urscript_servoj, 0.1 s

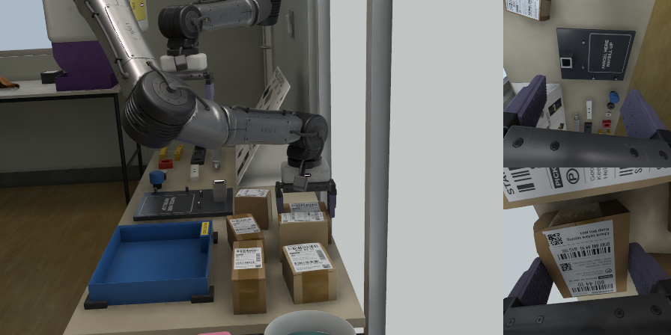R joints 26 44 -53 92 48 -78 -51, 443 -300 54, 0 0 -100, -100 2 0, 94. L joints 75 -11 -104 117 71 -85 32, 198 -139 268, 0 -3 -100, -99 15 0, 94. Torso joints 511. Base. Camera 319 -1421 496, 1 96 -29, 100 -3 -5
servoj([0.4457, 0.7602, -0.9207, 1.6040, 0.8308, -1.3592, -0.8927]) # right
rq_move(0) # right
servoj([1.3108, -0.1950, -1.8192, 2.0445, 1.2341, -1.4907, 0.5609]) # left
rq_move(0) # left
set_torso([0.511])
set_base([0.000, 0.000, 0.0000])

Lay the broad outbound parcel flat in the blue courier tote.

servoj([0.4447, 0.7599, -0.9212, 1.6020, 0.8299, -1.3568, -0.8935]) # right
rq_move(19) # right
